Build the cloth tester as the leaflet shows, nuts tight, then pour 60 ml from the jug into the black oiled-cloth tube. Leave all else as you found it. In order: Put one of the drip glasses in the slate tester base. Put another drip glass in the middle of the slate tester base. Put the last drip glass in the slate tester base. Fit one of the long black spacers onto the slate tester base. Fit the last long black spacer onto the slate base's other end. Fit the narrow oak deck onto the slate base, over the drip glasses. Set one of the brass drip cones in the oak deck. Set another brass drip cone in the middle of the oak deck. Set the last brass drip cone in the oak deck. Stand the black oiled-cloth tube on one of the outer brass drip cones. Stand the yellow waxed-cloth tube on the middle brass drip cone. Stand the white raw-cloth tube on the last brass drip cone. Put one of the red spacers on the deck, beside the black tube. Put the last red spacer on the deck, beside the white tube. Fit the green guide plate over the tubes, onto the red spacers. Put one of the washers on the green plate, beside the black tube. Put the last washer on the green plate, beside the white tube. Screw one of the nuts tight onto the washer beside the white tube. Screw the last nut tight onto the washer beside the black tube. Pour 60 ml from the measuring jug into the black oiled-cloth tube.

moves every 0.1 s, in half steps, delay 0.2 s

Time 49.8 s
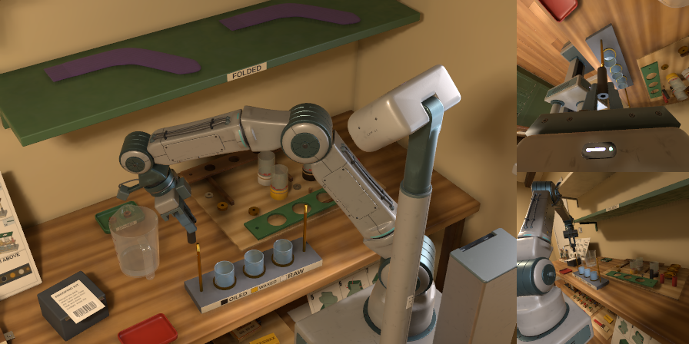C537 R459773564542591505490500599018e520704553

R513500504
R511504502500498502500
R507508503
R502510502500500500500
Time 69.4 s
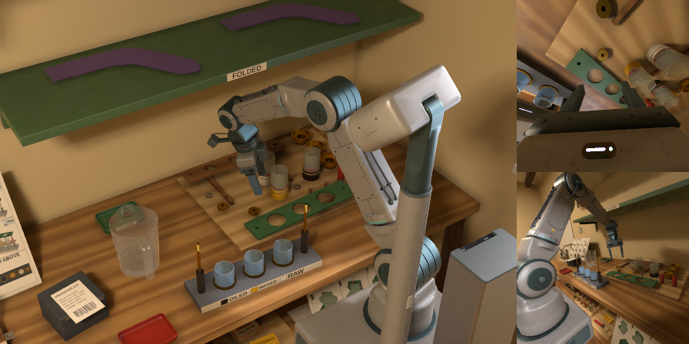C537 R495802641524597504510494599070e535704581

R456534613505462515500
R458530614505462515500
R463524616503462516500
R467520617500460514500
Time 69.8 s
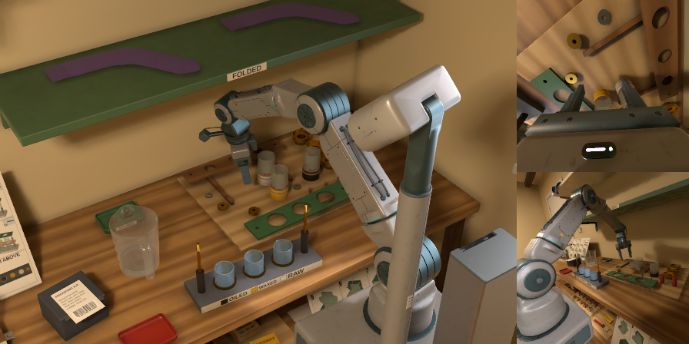C537 R485810666511599512482490598070e531719598

R473518616500462514500
R477518607500464514500
R483516592500470514500
R489514567500478510500
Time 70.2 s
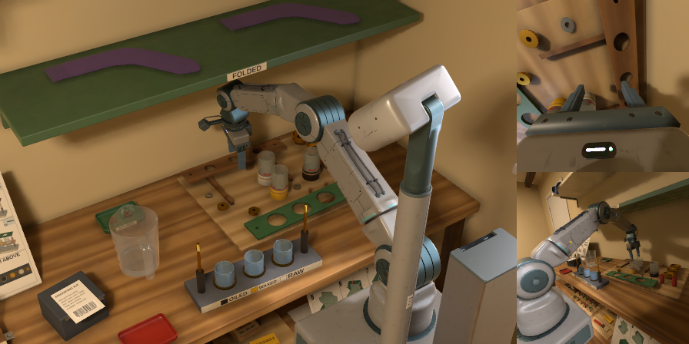C537 R479814688499599513458488590070e532737613

R493514544501486506500
R497508521
hold
hold
